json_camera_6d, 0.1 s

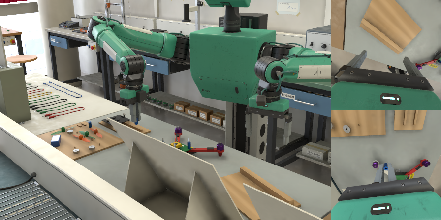R -112 31 1581, 3 94 34, 66 -27 70, 12. L 312 80 1270, 4 94 33, -79 -17 58, 110. Base. Camera 680, -4 -94 -33
{"right": {"position": [-0.112, 0.031, 1.581], "rotation": [-0.753, -0.199, 0.628, 0.658, -0.272, 0.702], "gripper": 0.012}, "left": {"position": [0.312, 0.080, 1.270], "rotation": [-0.608, 0.285, -0.741, -0.793, -0.171, 0.585], "gripper": 0.110}, "base": [0.000, 0.000, 0.000]}

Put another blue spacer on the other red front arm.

{"right": {"position": [-0.053, 0.032, 1.571], "rotation": [-0.753, -0.194, 0.629, 0.657, -0.275, 0.702], "gripper": 0.000}, "left": {"position": [0.312, 0.080, 1.270], "rotation": [-0.608, 0.285, -0.741, -0.793, -0.171, 0.585], "gripper": 0.110}, "base": [0.000, 0.000, 0.000]}
